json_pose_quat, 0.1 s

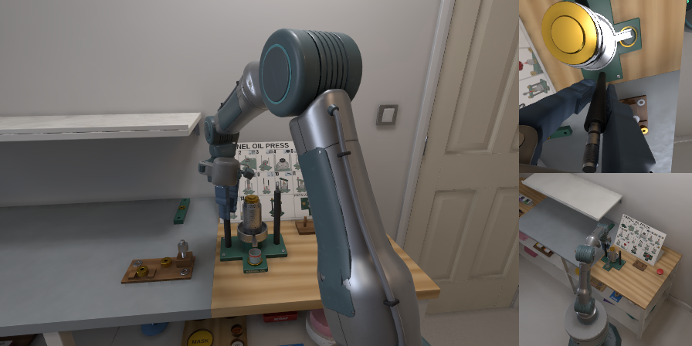R 523 207 131, 1 1 -100, -87 49 0, 17. Base. Camera -180 167 515, 93 -8 -35, -9 -100 -1
{"arm": {"position": [0.523, 0.207, 0.131], "rotation": [0.005, -0.503, 0.864, 0.001], "gripper": 0.017}, "base": [0.000, 0.000, 0.000]}

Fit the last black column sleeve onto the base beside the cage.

{"arm": {"position": [0.526, 0.208, 0.131], "rotation": [0.001, -0.506, 0.863, -0.001], "gripper": 0.032}}
